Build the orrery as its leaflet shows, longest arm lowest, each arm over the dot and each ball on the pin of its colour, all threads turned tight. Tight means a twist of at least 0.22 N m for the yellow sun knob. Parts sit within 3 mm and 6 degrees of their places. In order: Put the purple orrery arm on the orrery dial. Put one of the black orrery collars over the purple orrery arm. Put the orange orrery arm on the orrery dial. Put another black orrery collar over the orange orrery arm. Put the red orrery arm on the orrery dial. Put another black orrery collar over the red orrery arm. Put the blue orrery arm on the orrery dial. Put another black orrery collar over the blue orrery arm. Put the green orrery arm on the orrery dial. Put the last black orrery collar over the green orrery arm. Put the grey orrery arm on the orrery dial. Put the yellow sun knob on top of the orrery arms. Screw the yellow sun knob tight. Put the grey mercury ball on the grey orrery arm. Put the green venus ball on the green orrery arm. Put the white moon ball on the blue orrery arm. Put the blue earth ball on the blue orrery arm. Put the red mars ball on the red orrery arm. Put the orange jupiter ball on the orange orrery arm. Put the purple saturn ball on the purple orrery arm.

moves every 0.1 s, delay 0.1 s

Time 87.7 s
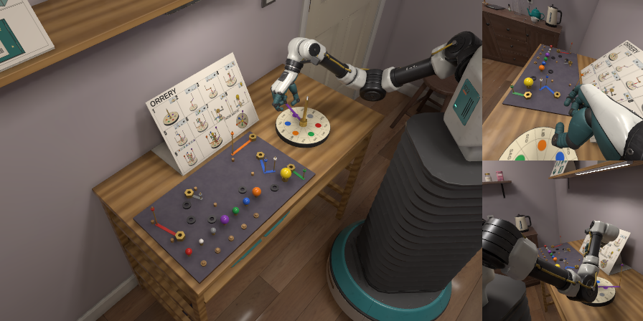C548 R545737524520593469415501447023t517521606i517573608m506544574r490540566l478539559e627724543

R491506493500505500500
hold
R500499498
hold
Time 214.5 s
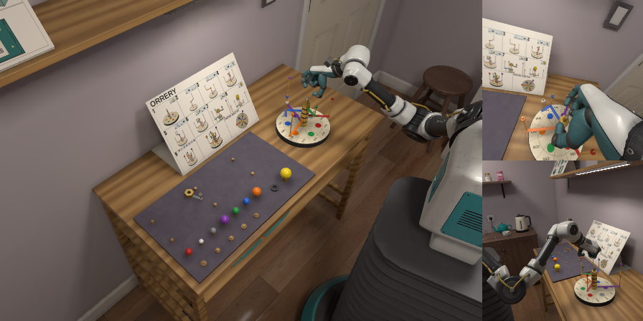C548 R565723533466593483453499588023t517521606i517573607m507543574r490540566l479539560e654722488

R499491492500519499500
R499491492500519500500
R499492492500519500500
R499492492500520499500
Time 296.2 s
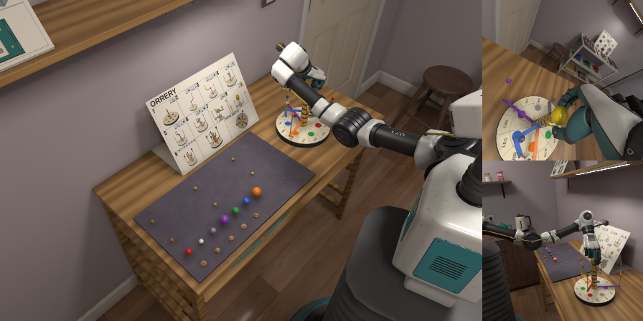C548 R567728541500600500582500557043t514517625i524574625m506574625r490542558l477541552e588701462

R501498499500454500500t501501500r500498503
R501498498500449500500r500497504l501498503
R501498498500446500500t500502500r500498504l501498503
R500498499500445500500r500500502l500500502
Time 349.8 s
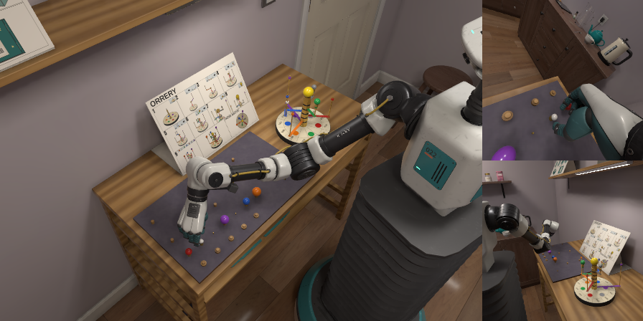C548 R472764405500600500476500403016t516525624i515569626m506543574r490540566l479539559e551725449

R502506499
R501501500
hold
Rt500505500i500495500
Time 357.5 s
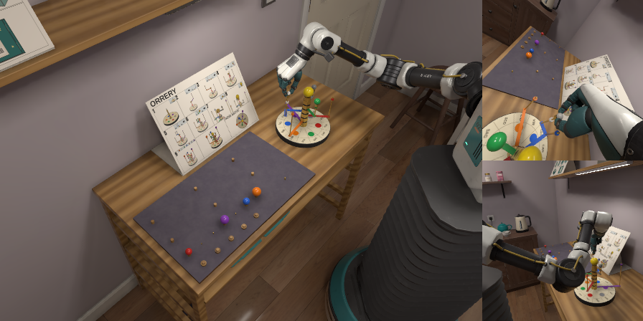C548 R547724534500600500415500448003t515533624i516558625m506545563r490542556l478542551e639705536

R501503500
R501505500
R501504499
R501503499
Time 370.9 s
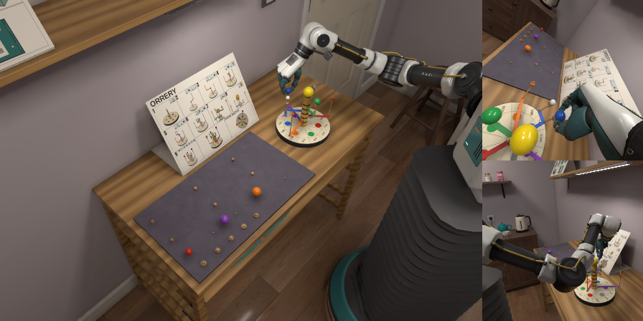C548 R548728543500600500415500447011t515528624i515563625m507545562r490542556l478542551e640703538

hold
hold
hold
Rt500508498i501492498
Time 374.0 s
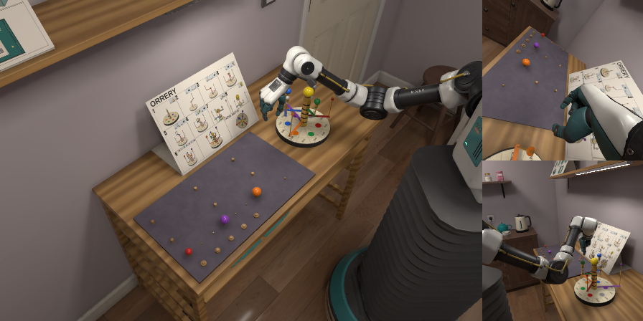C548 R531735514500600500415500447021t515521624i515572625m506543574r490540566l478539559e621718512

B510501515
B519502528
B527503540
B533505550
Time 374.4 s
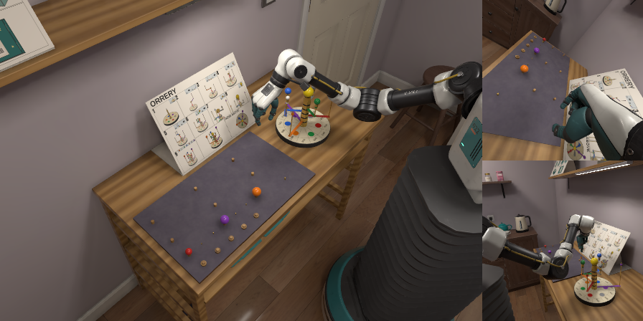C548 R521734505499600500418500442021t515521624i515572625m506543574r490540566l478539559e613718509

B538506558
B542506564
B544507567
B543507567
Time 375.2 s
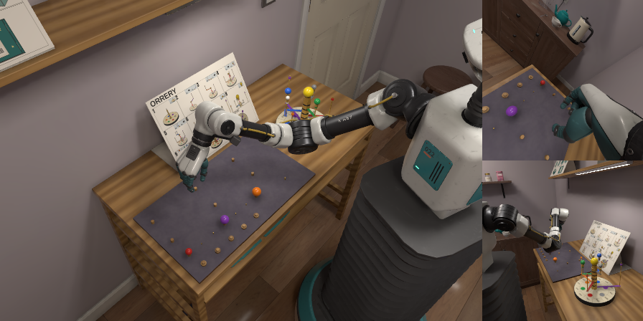C548 R467735431500600500446500416021t515521624i515572625m506543574r490540566l478539559e553718470

B522503534
B515502523
B506500510
hold
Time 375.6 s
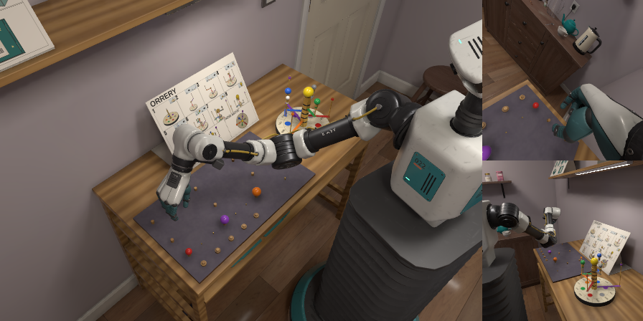C548 R459735409500600501454500411021t515521624i515572625m506543574r490540566l478539559e538718455

hold
hold
hold
hold
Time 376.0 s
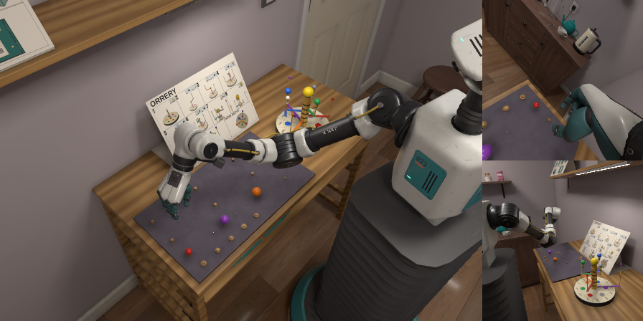C548 R460734411500600500454500411021t515521624i515572625m506543574r490540566l478539559e538718454

hold
hold
hold
R502505495
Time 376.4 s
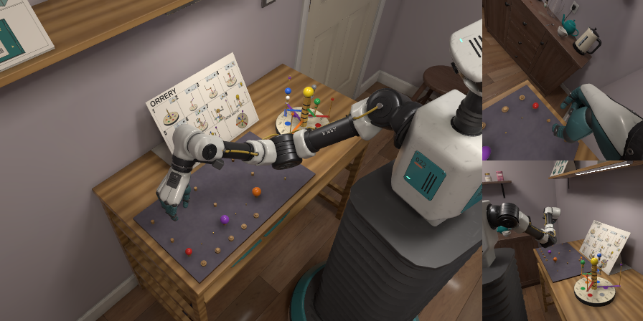C548 R459735410500600500454500411021t515521624i515572625m506543574r490540566l478539559e538718454

R502514490
R502526483
R502532480
R503535478500501500500
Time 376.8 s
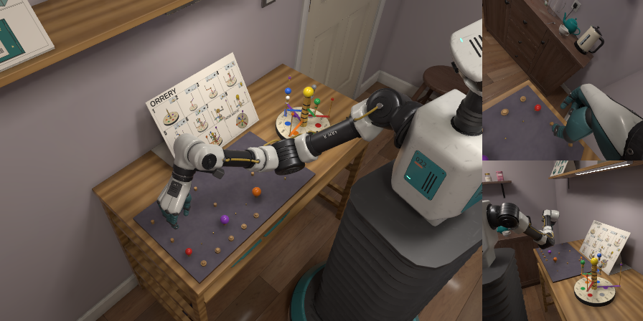C548 R459742406500600500454500411021t515521624i515572625m506543574r490540566l478539559e539721450

R503533480
R502525484
R502516489
R501506495
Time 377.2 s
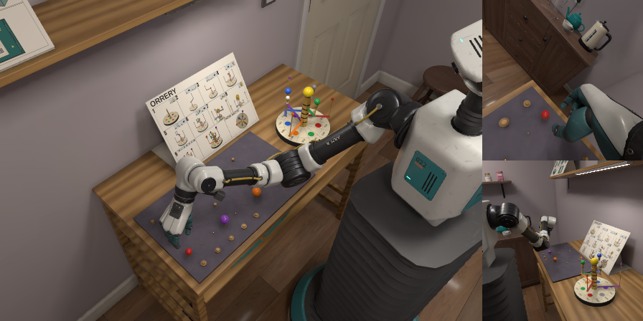C548 R460755398500600500453500412021t515521624i515572625m506543574r490540566l478539559e543725443

R502501498
hold
hold
R505505497
R508513495
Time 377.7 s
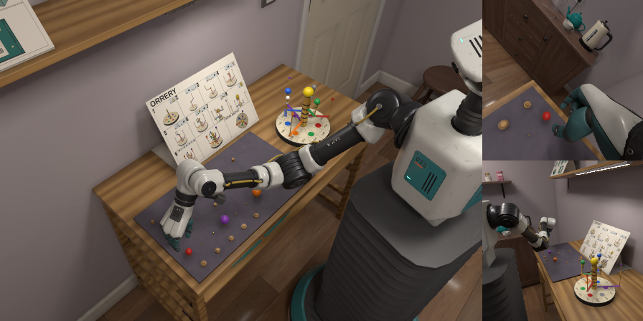C548 R460756398500600500453500412021t515521624i515572625m506543574r490540566l478539559e544726441

R509518495
R508517496
R505515497
R503512499
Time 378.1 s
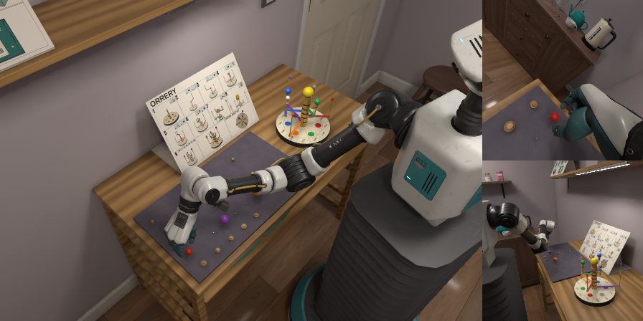C548 R463763396500600500453500412021t515521624i515572625m506543574r490540566l478539559e547729441

R502507500
hold
hold
Rt500505500i500495500
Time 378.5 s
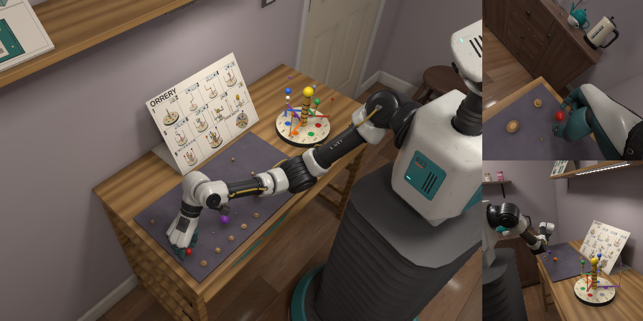C548 R463767396500600500453500412021t515521624i515572625m506543574r490540566l478539559e548730440

hold
hold
Rt500504500i500495500
Rt500504500i500495500
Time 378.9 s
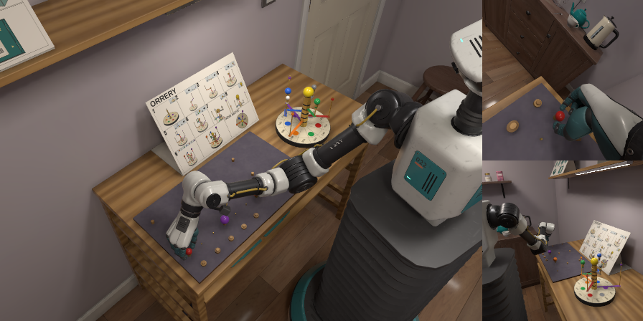C548 R463767396500600500453500412014t515526624i516568625m506543574r490540566l478539559e548730440

Rt500504500i500495500
Rt500504500i500495500
Rt500501499i500497499
Rt500507498i501492497m500500499r500500499l501500499
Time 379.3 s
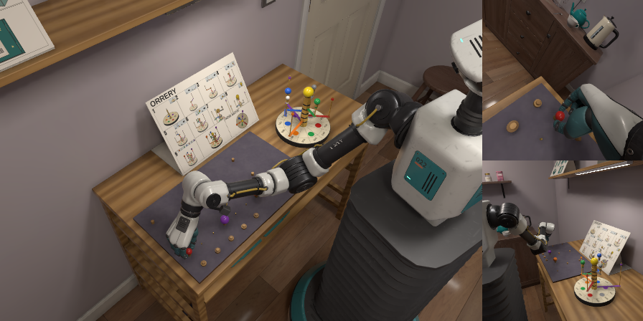C548 R463767396500600500453500412009t515529625i515563626m506543574r490540566l478539559e548730440

Rt501512497i502488496m500500497r500500497l501500497
Rt501515496i502487496
Rm500500497r500500497l501500497
Ri502487496m500500497r500500497l501501498
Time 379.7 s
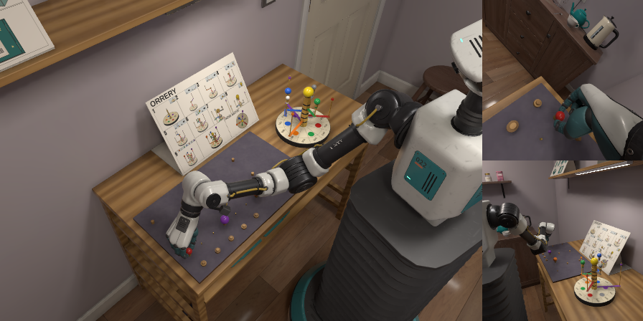C548 R463767396500600500453500412008t515530624i516562625m506544571r490540563l479539557e548730440

Rm500500497l501501498
Rm500500497r500500497l500500498
hold
R501493500m500500497r500501497l500500498
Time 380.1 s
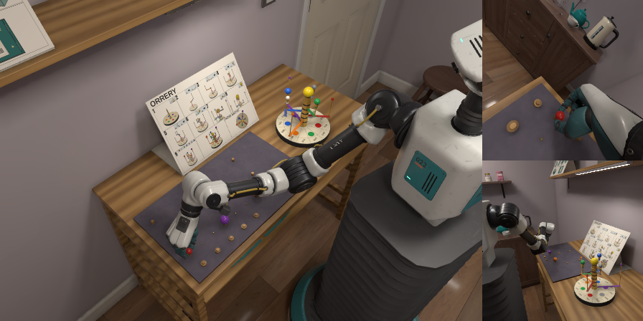C548 R463767396500600500453500412008t515530624i516562625m507544568r490540560l479540554e548730440

R501485500
R503473500
R507462501500499500500t502514496m500500497r500501498l500501499
R512452503500498500500
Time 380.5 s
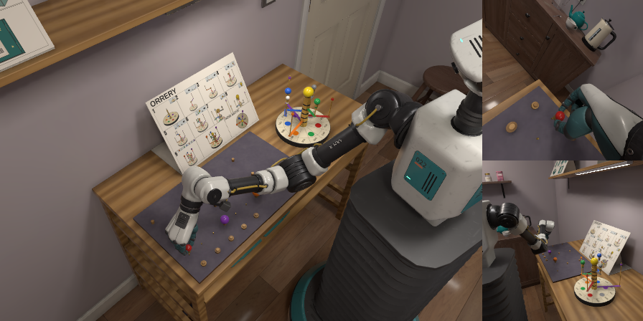C548 R464760396500600500453500412008t515530624i516562625m507544565r490541558l479540552e547729441

R518448505500498500500
R523446507500497500500m500501499r499501499l500501499
R525446507500497499500
R524446507500497499500
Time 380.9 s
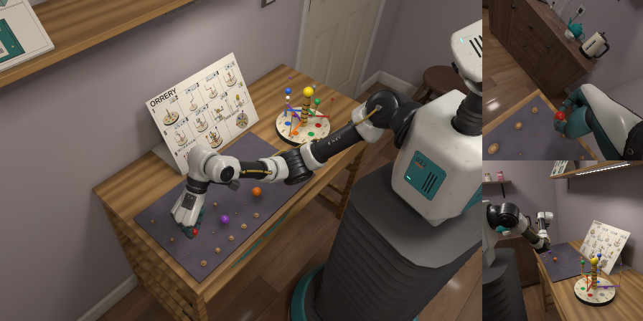C548 R471739398499600500456500410008t515530624i516562625m507544563r490542556l478541551e545727446

R524445507500497499500
R523449507500497499500
R521453506500497499500
R517463505
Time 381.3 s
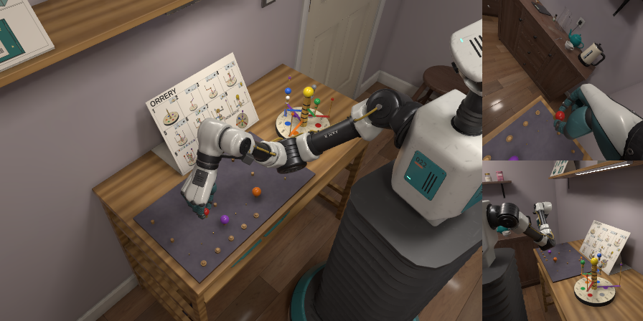C548 R480719401499600500459500409008t515530624i516562625m507545563r490542556l478542551e541722453

R513473503500498499500
R508483501
R504492500
hold
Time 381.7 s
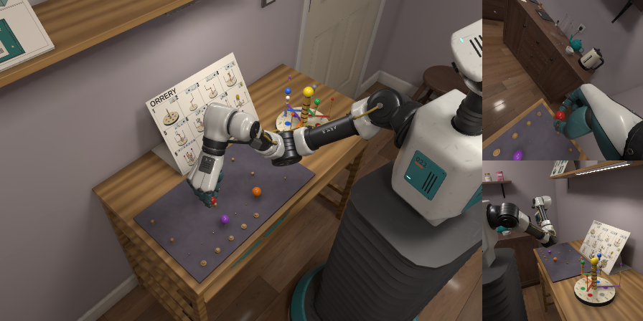C548 R484710402500600500461500408008t515530624i516562625m507545563r490542556l478542551e538718456

R501498500
hold
hold
B497499494
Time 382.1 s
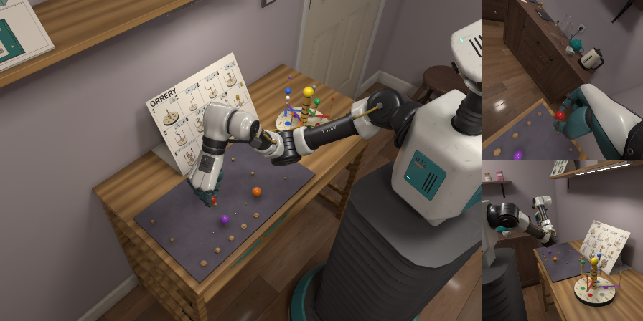C548 R484709403500600500461500408008t515530624i516562625m507545563r490542556l478542551e537717456

B490496484
B483494473
B476492462
B470490452
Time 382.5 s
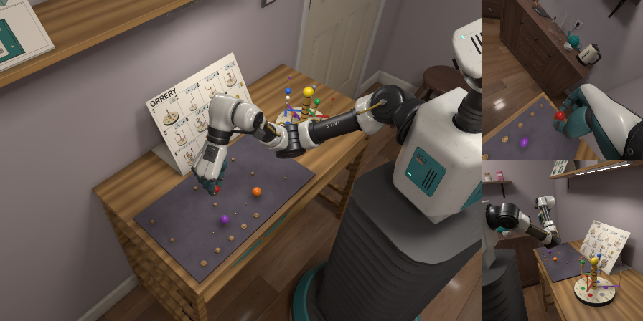C548 R487710415501600500456500410008t515530624i516562625m507545563r490542556l478542551e542717465

B465489443
B461488435
B457487430
B454486425
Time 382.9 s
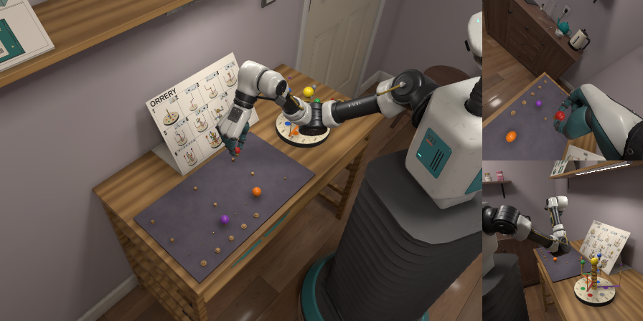C548 R503710453500600500440500420008t515530624i516562625m507545563r490542556l478542551e564717490

B453486423
B452486422
B452486423
B455486428
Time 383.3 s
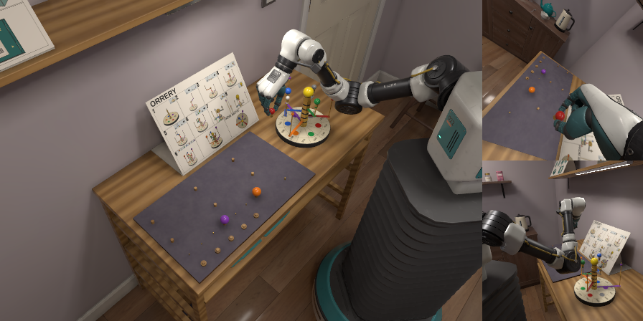C548 R533709497500600500423500436008t515530624i516562625m507545563r490542556l478542551e600717518

B457487430
B462488438
B467489445
B473491454
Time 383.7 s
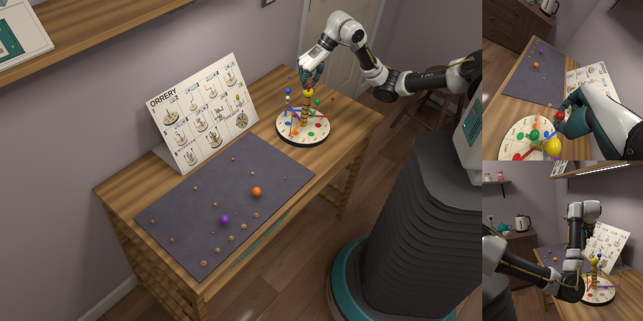C548 R567709529500600500412500453008t515530624i516562625m507545563r490542556l478542551e637717535

B478493463
B485495475
B491497486
hold
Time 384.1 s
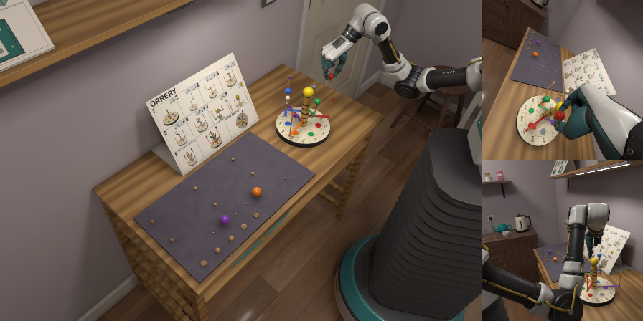C548 R585709541500600500407500462008t515530624i516562625m507545563r490542556l478542551e659717541

hold
hold
hold
hold
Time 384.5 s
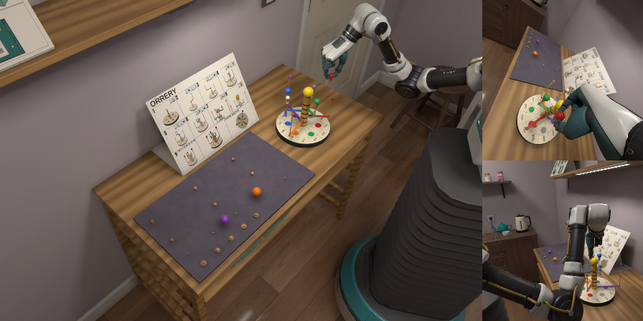C548 R585710541500600500407500462008t515530624i516562625m507545563r490542556l478542551e661717542

hold
hold
hold
hold
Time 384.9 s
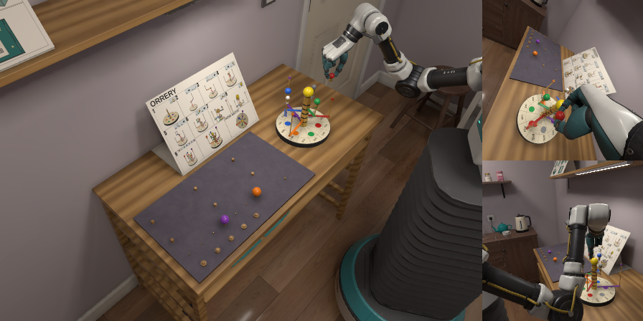C548 R585709542500600500407500462008t515530624i516562625m507545563r490542556l478542551e661717542

R503506497500497500500t503514496i501487496r500501500
R507514496500494500500
R511523494500492500500
R512526493500490501500
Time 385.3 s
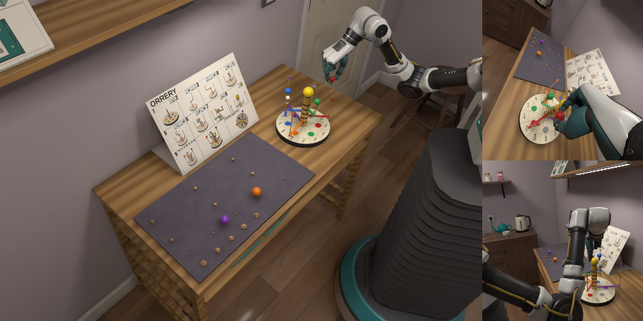C548 R587714541500600500410500457008t517530624i515562625m507545563r490543556l478542551e664718542

R510523494500491501500
R507516496500493500500
R504508497
hold
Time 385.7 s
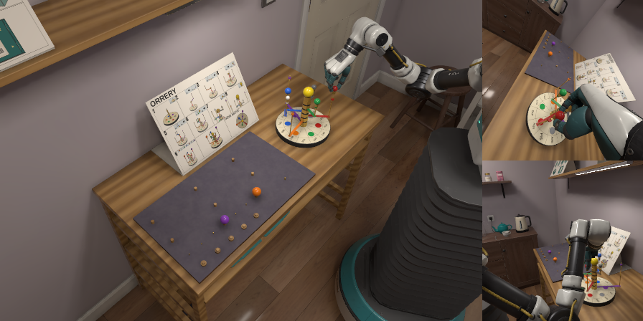C548 R590723539500600500415500448008t517530624i515562625m507545563r490543556l478542551e672721544

Rt500513496
hold
hold
R500499499
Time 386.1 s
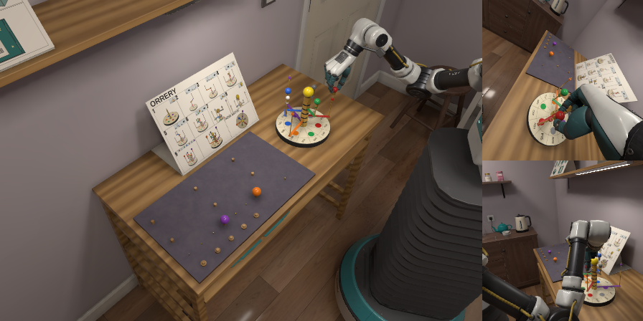C548 R590723539500600500415500447008t516531624i515562625m507545563r490543556l478542551e673721544

R500501499
R500503499
R500505499
R501504499
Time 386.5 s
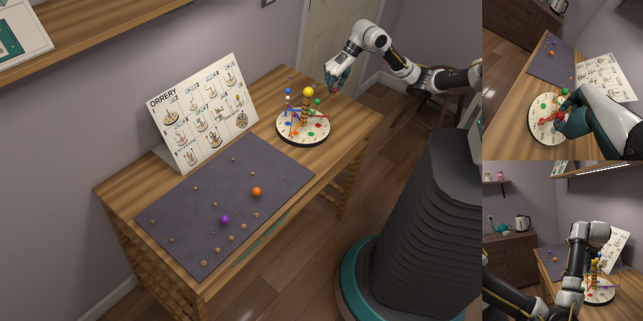C548 R590724539500600500415500447008t516531624i515562625m507545563r490543556l478542551e673721544

R501503499
R501502499501500501500
R500502498
R500502498t499513496
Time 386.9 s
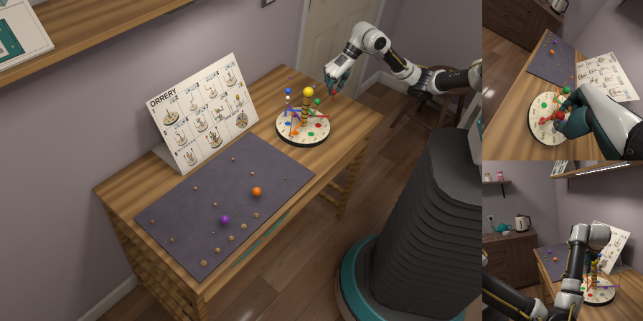C548 R590726539500600500415500447008t516531624i515562625m507545563r490543556l478542551e674722544

R500503499
R501504499
R501503499
R500501499
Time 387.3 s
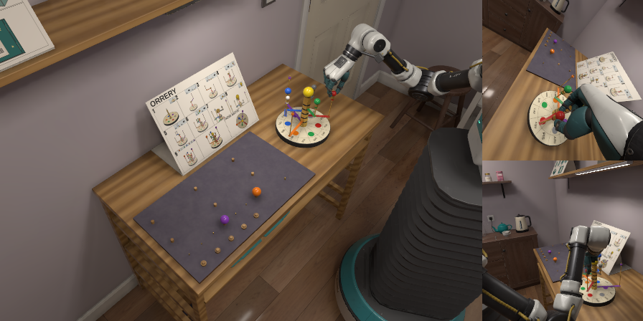C548 R590728539500600500415500447008t515531624i515562625m507545563r490543556l478542551e675723543

R500500499
R500498499
hold
hold
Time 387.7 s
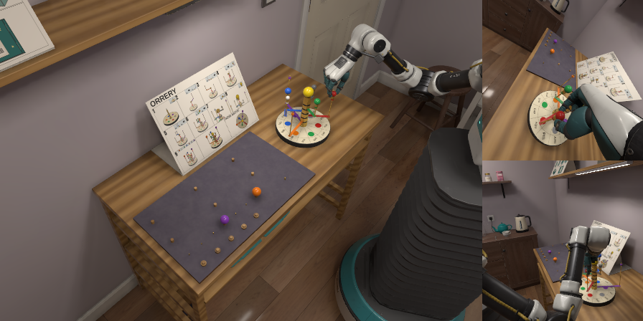C548 R590728539499600500415500447008t515531624i515562625m507545563r490543556l478542551e675723543

hold
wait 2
Rt500510497i502489496
Rt500504499i501496499
Rt500499500i500501500
